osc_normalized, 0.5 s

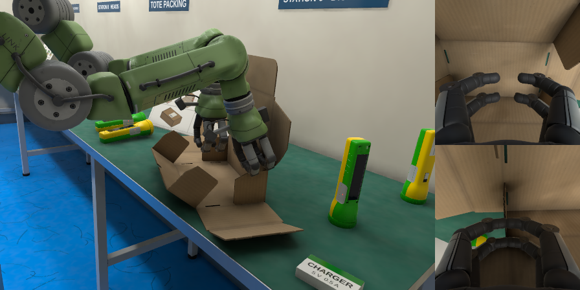R 535 -124 82, 37 0 -93, 0 100 0, 0, tips 19 -6 129, 18 4 129, -18 5 130, -18 -5 130. L 464 30 77, 1 0 -100, 0 100 0, 26, tips 19 23 130, 18 -19 129, -18 -19 129, -18 19 129. Base. Camera 222 -737 355, 31 90 -31, 95 -30 7

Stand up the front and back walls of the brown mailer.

[0.000, 0.000, 0.000, 0.000, 0.000, 0.000, 1.00, 0.000, 0.000, 0.000, 0.000, 0.000, 0.000, 0.000, 0.000, 0.000, 0.000, 0.000, 0.000, -0.361, 0.373, 0.222, 0.000, 0.000, 0.000, 0.75, 0.000, -0.038, 0.001, 0.000, 0.018, 0.007, 0.000, 0.018, 0.007, 0.000, -0.020, 0.007, 0.000, 0.000, 0.000]
